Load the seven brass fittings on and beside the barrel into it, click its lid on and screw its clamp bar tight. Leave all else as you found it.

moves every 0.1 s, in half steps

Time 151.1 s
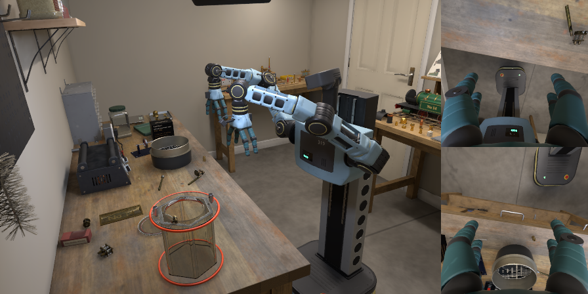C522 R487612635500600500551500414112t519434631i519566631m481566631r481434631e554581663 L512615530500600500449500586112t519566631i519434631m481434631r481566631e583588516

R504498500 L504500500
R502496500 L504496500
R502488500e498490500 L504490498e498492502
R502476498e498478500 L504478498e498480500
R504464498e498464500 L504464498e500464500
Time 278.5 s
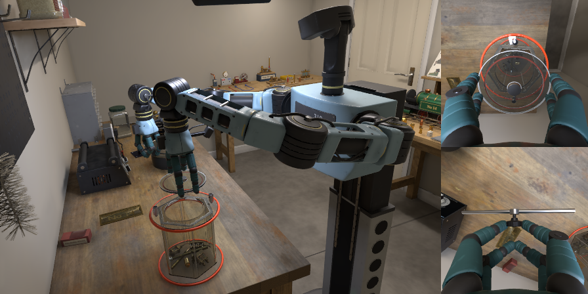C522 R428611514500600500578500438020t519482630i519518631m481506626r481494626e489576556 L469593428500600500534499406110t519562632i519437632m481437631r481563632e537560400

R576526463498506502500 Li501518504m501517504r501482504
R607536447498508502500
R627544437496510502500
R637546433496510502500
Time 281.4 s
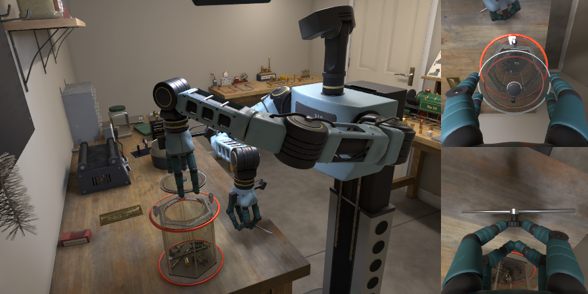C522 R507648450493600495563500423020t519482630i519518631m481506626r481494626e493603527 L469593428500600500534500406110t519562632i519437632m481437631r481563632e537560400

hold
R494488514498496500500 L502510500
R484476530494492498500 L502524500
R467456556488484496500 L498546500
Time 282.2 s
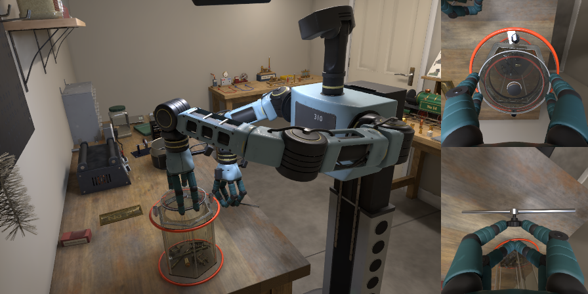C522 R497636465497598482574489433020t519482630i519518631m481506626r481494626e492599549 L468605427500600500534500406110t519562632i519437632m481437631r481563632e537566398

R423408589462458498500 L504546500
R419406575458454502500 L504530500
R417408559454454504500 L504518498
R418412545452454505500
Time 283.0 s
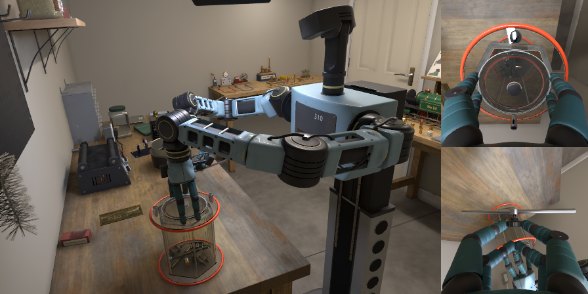C522 R471607481516576437596472491020t519482630i519518631m481506626r481494626e501591577 L468612428500600500534500406112t519564632i519435631m481435631r481564632e537569396

R450444477444460517500 L504498498
R460452464442464521500 L504484498500498500500
R469458454442468521500 L504466498500490500500i500502501m500503501
R475464448442470523500 L504454500500466500500t500495501i500510503m500511503r500492502
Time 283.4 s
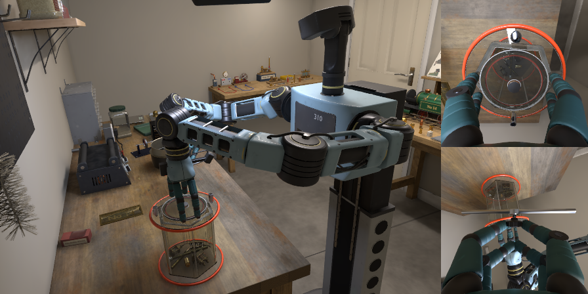C522 R464599475524555420597483518020t519482630i519518631m481506626r481494626e500594574 L468609427500600499536499407111t519564632i519436632m481436632r481564632e537568397

R481466446446472521500 L504452500500442500500t500490503i500517504m500517504r500484504
R487474454454478517500 L504466500502430500500t500489503i500518504m500518504r500482504
R490478464466484514500 L504478498502434502500t500495498i500502497m500503497r500497497
R494488478480492508500 L504490498500454502500t500497497i500500496m500500496r500501496
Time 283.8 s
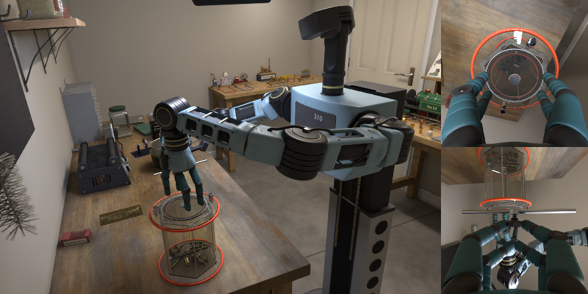C522 R462595468531537412595499532020t519482630i519518631m481506626r481494626e498600566 L468604428500600500566500425087t519553633i519450634m481451634r481550634e537565398

R498492490490496506500 L504496498500474500500t500497497i500499496m500499496r500501496
L504498500500490500500t500502499i500497499m500498499r500503499
R504498500 Lt500495500i500507500m500508500r500492500
Lt500496500i500503500m500502500r500497500
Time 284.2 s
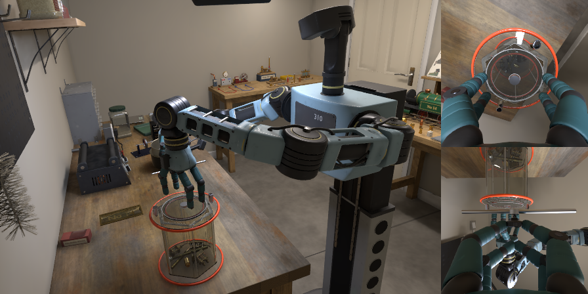C522 R461594468531535412594501533020t519482630i519518631m481506626r481494626e498601565 L468604428500600500571500430084t519550631i519451632m481452632r481549632e537565398

Lr500498499
Li500502500m500503500r500499500
Lt500494500i500509500m500510500r500491500
R506498496 Lt500500499i500500499m500499500r500500499
Lt500501499
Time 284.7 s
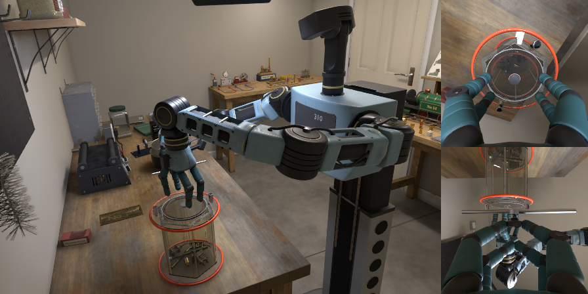C522 R461594468531535412594501533020t519482630i519518631m481506626r481494626e498601565 L468604428500600500571500430072t519545631i519456632m481458632r481544632e537565398

Lt500503500
Lr500502500
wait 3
L504508498
L504518498
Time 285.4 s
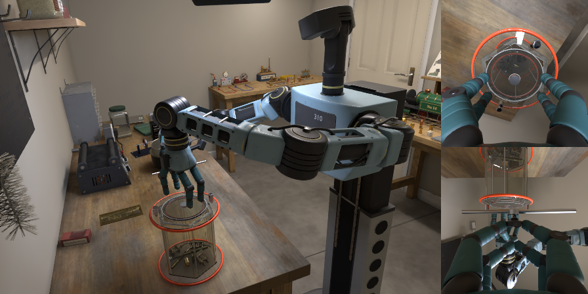C522 R462594467531535412594501533020t519482630i519518631m481506626r481494626e498601565 L468604428500600500571500430079t519548631i519453631m481453631r481548631e537565398

L504530500
L504538500
L504538500
L504534500
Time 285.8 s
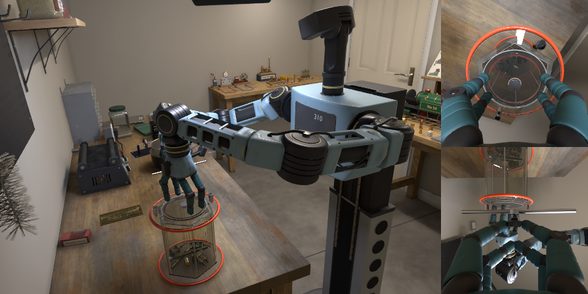C522 R462594467531535412594501533020t519482630i519518631m481506626r481494626e498601565 L468609428500600500571500430079t519548631i519452631m481453631r481548631e537568397

L504526498
L504528498
L504532498
L502534500
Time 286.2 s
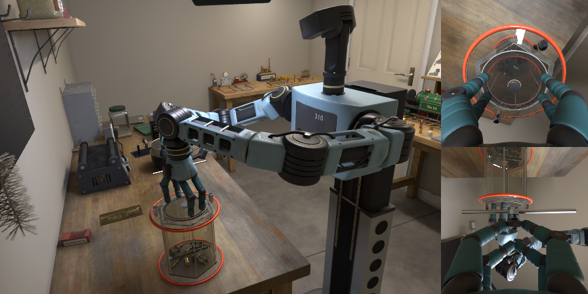C522 R462594468531535412594501533020t519482630i519518631m481506626r481494626e498601565 L468610428500600499571500430079t518548631i519452631m481452631r481548631e537568397

hold
L502534500i500500501
hold
hold
L502522500
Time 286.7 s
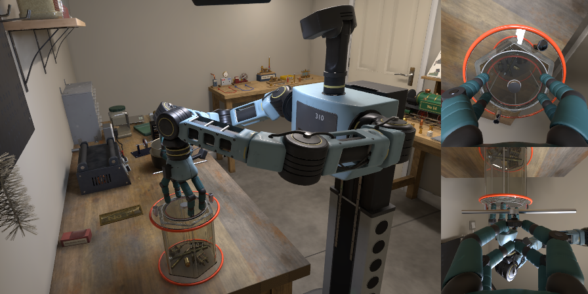C522 R462594468531535412594501533020t519482630i519518631m481506626r481494626e498601565 L468610428500600500571500430079t518548631i519452631m481452631r481548631e537569397

R500500496 L502506500t501501501
R502500486 L504480500
R510500472 L504452498i500499501r500500501
R523502444 L512422494
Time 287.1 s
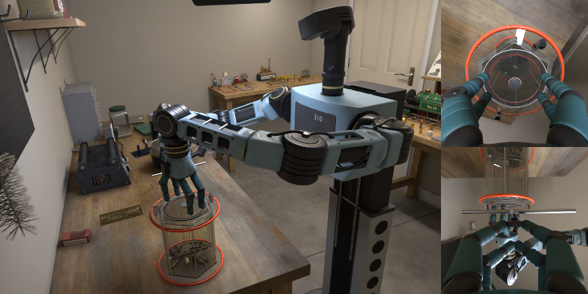C522 R462595466531535412594501533020t519482630i519518631m481506626r481494626e497601564 L468609428500600500571500430080t519549631i519452631m481452631r481548631e537568397

R535502418500500500500 L522402488
R543506394 L532394482t499499500e518434494
R543510384 L536396476e524426492
R539514390 L532410476e528430492
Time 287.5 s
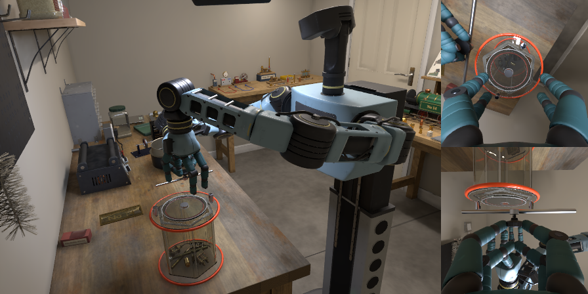C522 R467595452531535412594501534020t519482630i519518631m481506626r481494626e495602556 L472593425500600500571500430081t519548631i519451632m481452631r481548632e540558396

R535516406 L528430480e522442496
R529516426 L518456488e514462500
R525516442
R521516452
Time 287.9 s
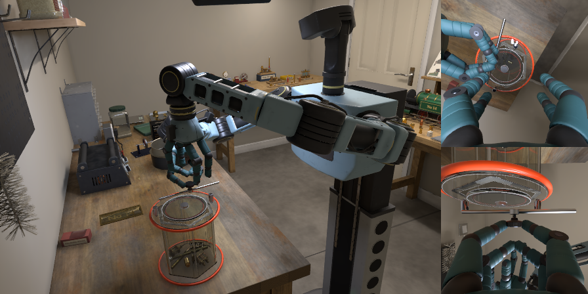C522 R472598438531535412594501534020t519482630i519518631m481506626r481494626e493603548 L475584423500600500571500430081t518548631i519451632m481452631r481548632e543551395

R516514460 L504498500
R512512470
R510508480
R506504490
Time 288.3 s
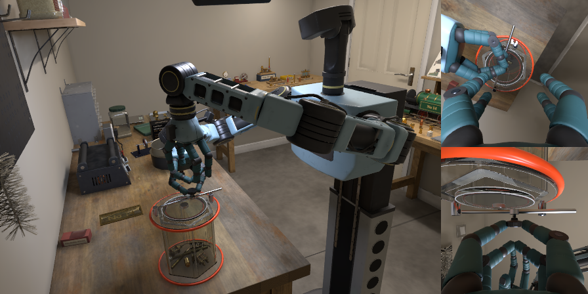C522 R474600432531535412594501533020t519482630i519518631m481506626r481494626e493604544 L475584423500600500571500430081t518548631i519451632m481452631r481548632e543550395

hold
hold
hold
Rt500513496i500476489
hold
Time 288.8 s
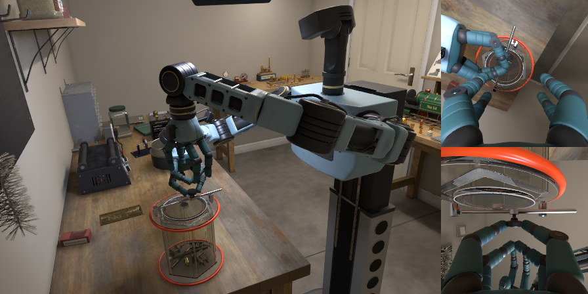C522 R474601432531535412594501533020t519482631i519517630m481506626r481494626e493604544 L475584423500600500571500430081t518548631i519451632m481452631r481548632e543550395

L502500502
hold
Rt500515494i500478490
hold
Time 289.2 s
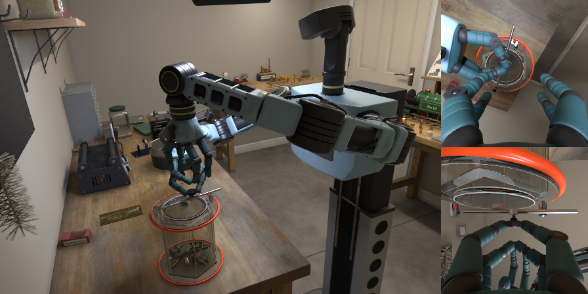C522 R474601432531535412594501533020t519481631i519517630m481506626r481494626e493604544 L475584423500600500571500430081t518548631i519451632m481452631r481548632e543550395

hold
R502500498498504500500
R500500496498506500500
R500500494498510502500
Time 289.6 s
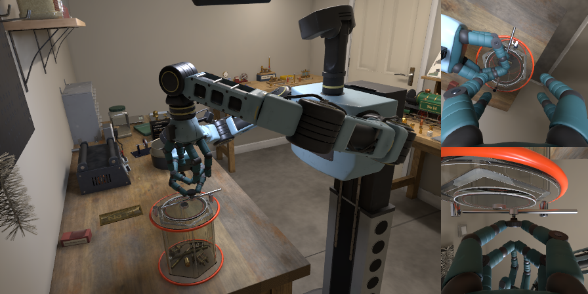C522 R473601432529535411595501531019t519481631i519517630m481506626r481494626e494605544 L475584423500600500571500430081t518548631i519451632m481452631r481548632e543550395

R498498494498510502500
hold
hold
hold
hold
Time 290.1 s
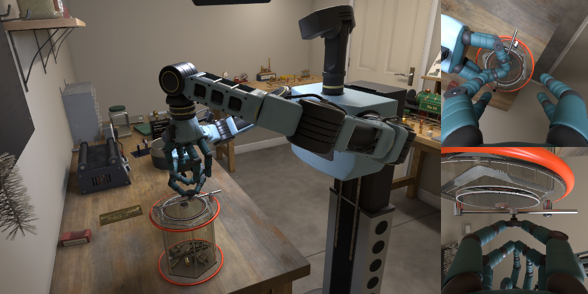C522 R473601431526534410596502528019t519481631i519517630m481506626r481494626e494605545 L475584423500600500571500430081t518548631i519451632m481452631r481548632e543550395

R500500500
R498500498
R496500498
R494498496
R496498496
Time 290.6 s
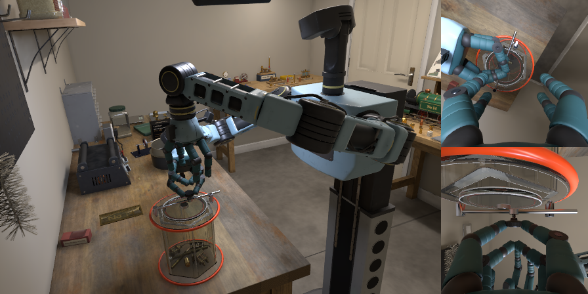C522 R472601430526534410596502528019t519482631i519517630m481506626r481494626e494605544 L475584423500600500571500430081t518548631i519451632m481452631r481548632e543550395

R496498496
R496500498
hold
hold
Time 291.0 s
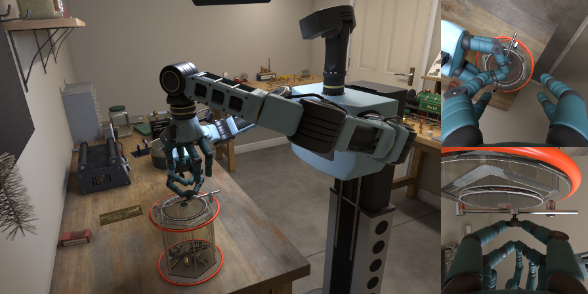C522 R472601430526534410596502528019t519482630i519518630m481506626r481494626e493605543 L475584423500600500571500430081t518548631i519451632m481452631r481548632e543551395

hold
R500500498502500502500
hold
hold
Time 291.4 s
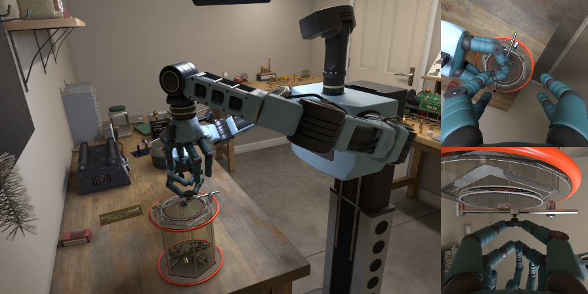C522 R472601430526535410596502528019t519482630i519518630m481506626r481494626e493604543 L475584423500600500571500430081t518548631i519451632m481452631r481548632e543551395

hold
R502498502
R506498504498498502500
R506498504498496502500
hold
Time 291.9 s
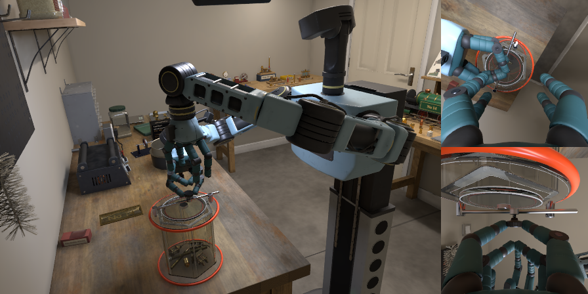C522 R472601430526535410596503529019t519482630i519518630m481506626r481494626e493604544 L474584423500600500571500430081t518548631i519451632m481452631r481548632e543551395

R506498502500498500500
hold
hold
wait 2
R504500502500500498500
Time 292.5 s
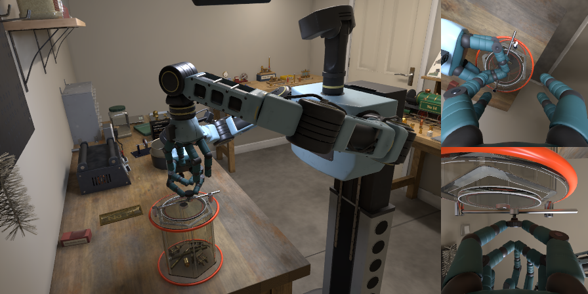C522 R472601430527535410595502530019t519482630i519518630m481506626r481494626e493604544 L475584423500600500571500430081t518548631i519451632m481452631r481548632e543550395

hold
hold
R504498500
hold
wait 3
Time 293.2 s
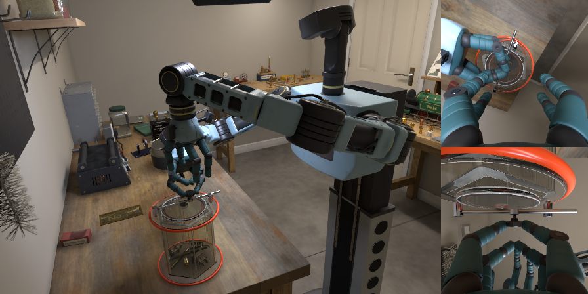C522 R472601431527535410596501530019t519482630i519518630m481506626r481494626e493604544 L475584423500600500571500430081t518548631i519451632m481452631r481548632e543550395

R502498500
R500498500
R496498498
R494498496
R494498496
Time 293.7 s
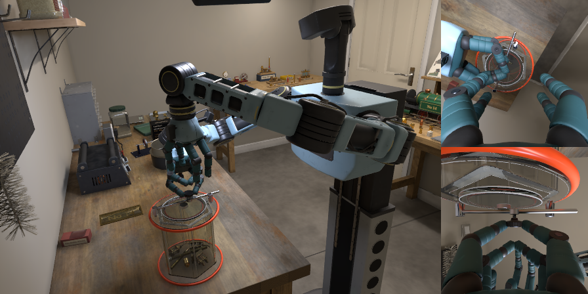C522 R472601430527535410595501530019t519482630i519518630m481506626r481494626e493604543 L475584423500600500571500430081t518548631i519451632m481452631r481548632e543550395

R494498498
hold
R500498500
hold
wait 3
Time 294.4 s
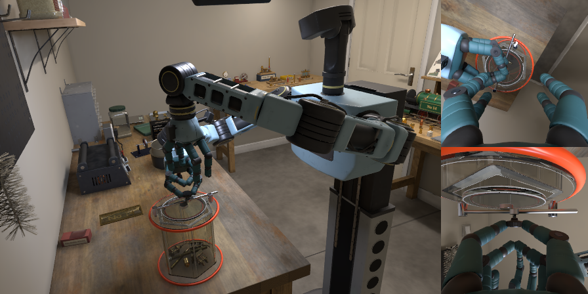C522 R470601430527535410596501530019t519482630i519518630m481506626r481494626e493604542 L475584423500600500571500430081t518548631i519451632m481452631r481548632e543550395

hold
R498498498
R492498496
R486498492
R478500490
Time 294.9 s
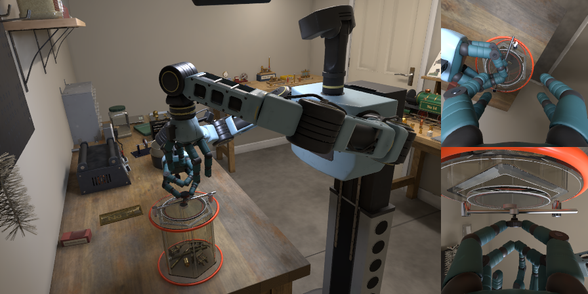C522 R469601429527535410595502530019t519482630i519518630m481506626r481494626e493604541 L475584423500600500571500430081t518548631i519451632m481452631r481548632e543550395

R476498488502502500500
R472500486
R472498486
R474498486500504502500
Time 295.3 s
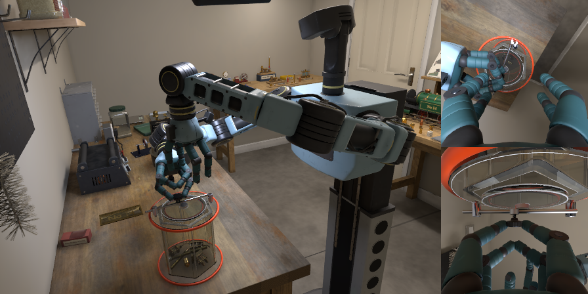C522 R464601427527535410596501529019t519482630i519518630m481506626r481494626e492602537 L475584423500600500571500430081t518548631i519451632m481452631r481548632e543550395

R482498488500510502500
R492498490500514502500
R502498494500514500500
R510498500
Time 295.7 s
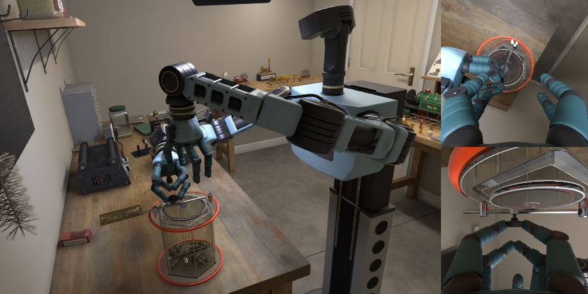C522 R462601425521536409597501523019t519482630i519518630m481506626r481494626e492601537 L475584423500600500571500430081t518548631i519451632m481452631r481548632e543550395

hold
hold
hold
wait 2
R506498502
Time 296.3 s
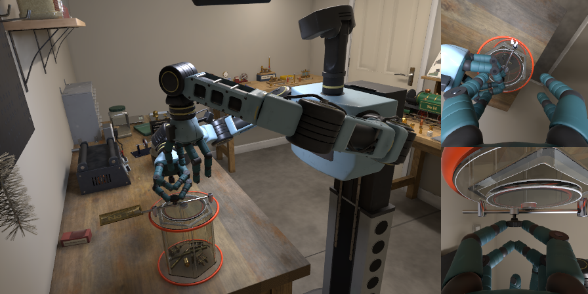C522 R463601425520535409598501522019t519482630i519518630m481506626r481494626e492602538 L475584423500600500571500430081t518548631i519451632m481452631r481548632e543550395

R508498502
R510498504
R512500504
R512500504498502500500
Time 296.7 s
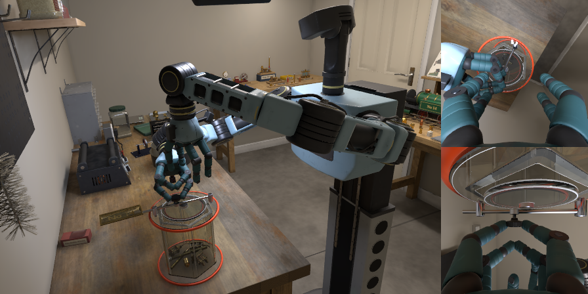C522 R464601426520535409598501522019t519482630i519518630m481506626r481494626e492602539 L475584423500600500571500430081t518548631i519451632m481452631r481548632e543550395

hold
R508498502
hold
hold
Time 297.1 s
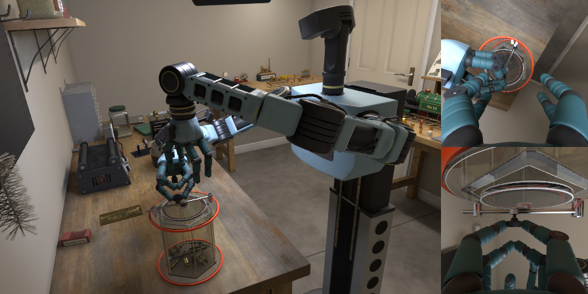C522 R465601426519535408598501521019t519482630i519518630m481506626r481494626e492603540 L475584423500600500571500430081t518548631i519451632m481452631r481548632e543550395

hold
R506498502
R510498502
R514498504
R518498506
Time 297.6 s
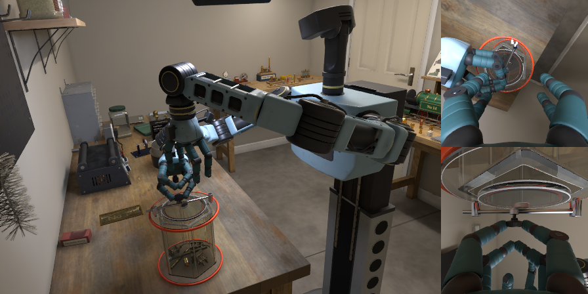C522 R466601426519535408598502521019t519482630i519518630m481506626r481494626e493603540 L475584423500600500571500430081t518548631i519451632m481452631r481548632e543550395

R518498506
R516500506t500510497i500482493m500493497r500506497
Rt500504499i500494498m500498499r500502499
Rt500499500i500501500m500501500r500499500
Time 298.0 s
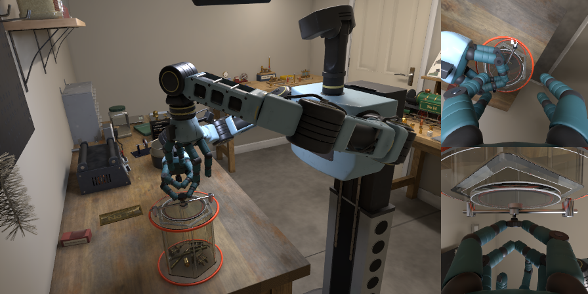C522 R468601427519535408598502521020t519481631i519518630m481506627r481494627e493603542 L475584423500600500571500430081t518548631i519451632m481452631r481548632e543550395

R504498500t500497500i500503500m500503500r500497500
Rt500495500i500505500m500505500r500495500
Rt500490500i500510500m500515503r500485503
Rt500493500i500507500m500516503r500483503
